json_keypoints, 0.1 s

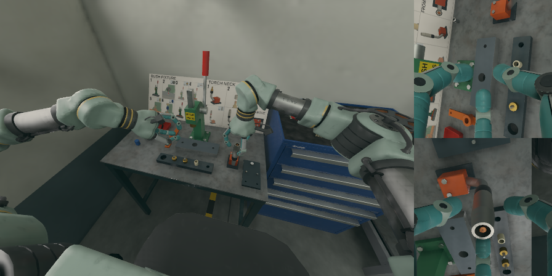R 525 -3 184, 1 2 -100, -75 67 0, 51, tips 0 -33 146, 29 16 146, -29 17 146. L 456 229 268, 54 -54 -64, -82 -51 -26, 25, tips 0 21 147, 18 -10 146, -18 -10 147. Base. Head 14 42. Camera 107 23 596, 72 18 -67, 24 -97 0
{"right": {"points": [523.9, -5.3, 303.8, 551.4, -26.7, 183.6, 498.6, 20.3, 184.0], "thumb": [0.0, -33.4, 146.3], "index": [28.9, 16.4, 146.2], "middle": [-28.8, 16.8, 146.2]}, "left": {"points": [390.9, 293.7, 345.8, 437.5, 217.5, 262.5, 474.6, 240.5, 274.4], "thumb": [0.0, 20.9, 146.5], "index": [18.1, -10.0, 146.1], "middle": [-17.8, -9.9, 146.6]}, "base": [0.0, 0.0, 0.000], "head": [0.245, 0.735]}

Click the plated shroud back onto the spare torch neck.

{"right": {"points": [523.2, -4.7, 352.5, 553.9, -28.9, 232.3, 494.9, 23.7, 232.7], "thumb": [0.0, -38.4, 146.3], "index": [32.9, 19.4, 146.2], "middle": [-32.1, 18.5, 146.2]}, "left": {"points": [390.6, 293.9, 345.6, 437.3, 217.7, 262.5, 474.4, 240.8, 274.4], "thumb": [0.0, 20.7, 146.2], "index": [18.3, -10.0, 146.1], "middle": [-18.0, -9.2, 146.2]}, "base": [0.0, 0.1, 0.000]}
